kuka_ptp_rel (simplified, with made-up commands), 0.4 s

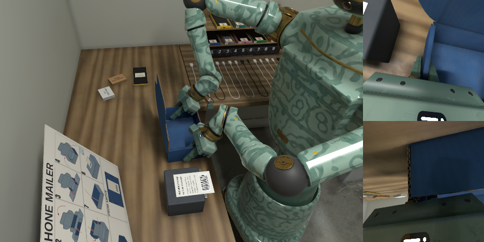R joints -63 145 17 129 31 -74 161, 458 -291 27, 65 -13 -74, 15 99 -5, 15. L joints 82 0 -106 93 62 -93 -56, 482 -79 23, 58 -9 -81, -18 -98 -2, 13. Torso joints 295. Base. Camera 717 423 766, -27 -65 -71, -93 36 3

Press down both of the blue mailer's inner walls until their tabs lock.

R: PTP_REL {A1 0.56, A2 -3.43, A3 1.43, A4 1.27, A5 0.27, A6 -0.40, A7 -3.56}
R: GRIP(19.9)
L: PTP_REL {A1 0.72, A2 1.20, A3 0.25, A4 2.29, A5 0.60, A6 -1.05, A7 0.67}
L: GRIP(20.0)
SET_torso({t1 0.9})
